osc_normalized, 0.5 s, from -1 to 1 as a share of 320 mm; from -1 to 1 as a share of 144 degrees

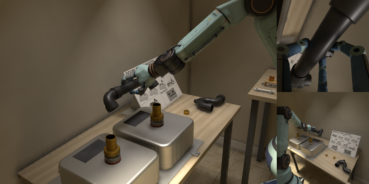R 626 100 310, 84 -18 -51, 50 -9 86, 42, tips 0 -39 147, 20 13 145, -21 11 145. Base. Camera 137 1069 725, 38 -84 -39, -92 -40 -5

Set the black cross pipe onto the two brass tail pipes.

[0.000, 0.000, 0.000, 0.000, 0.000, 0.000, 0.63, 0.000, 0.000, 0.000, 0.000, 0.000, 0.000, 0.000, 0.000, 0.000, -0.193, -0.122, 0.000]
